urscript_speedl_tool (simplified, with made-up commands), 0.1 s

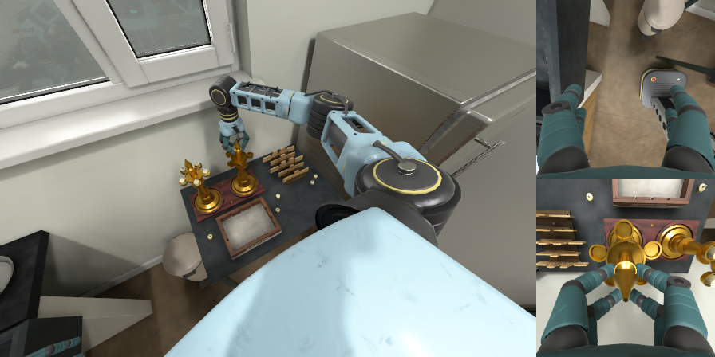R -126 501 504, 0 100 -1, -86 -1 -51, 21, tips 19 -19 130, 19 19 131, -19 8 127, -19 -9 127. L -482 554 -131, 0 100 0, 73 0 68, 112, tips 19 66 131, 19 -66 131, -19 -66 131, -19 66 131. Base. Head -43 55. Camera 764, 0 82 57, 100 0 0

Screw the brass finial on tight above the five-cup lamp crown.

right: speedl(in_tool([0.012, -0.042, 0.001, 0.06, 0.02, 2.11]), a=5)
right: rq_move(241)
right: set_thumb([0.000, 0.000, 0.000])
right: set_index([0.000, -0.012, -0.009])
right: set_middle([0.000, 0.000, 0.000])
right: set_ring([0.000, 0.000, 0.000])
left: speedl(in_tool([0.000, 0.000, 0.000, 0.00, 0.00, 0.00]), a=5)
left: rq_move(0)
left: set_thumb([0.000, 0.000, 0.000])
left: set_index([0.000, 0.000, 0.000])
left: set_middle([0.000, 0.000, 0.000])
left: set_ring([0.000, 0.000, 0.000])
set_base([0.000, 0.000, 0.00])
set_head([0.00, 0.00])
